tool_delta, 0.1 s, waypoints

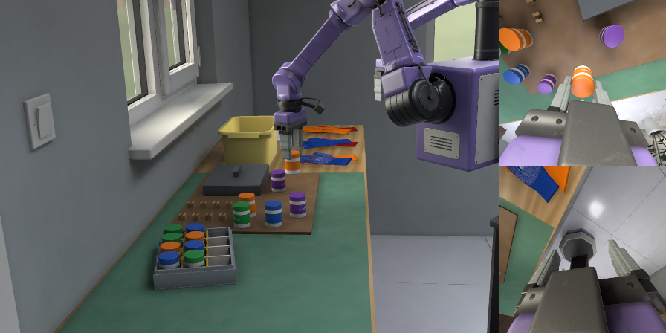R 448 363 2032, 0 100 0, 83 0 56, 94. L 97 453 1695, 0 100 1, 60 -1 80, 42. Base. Camera 604, -1 28 96, 100 5 0

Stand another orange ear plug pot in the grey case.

R500500500 L474397502501500490490 B500500500
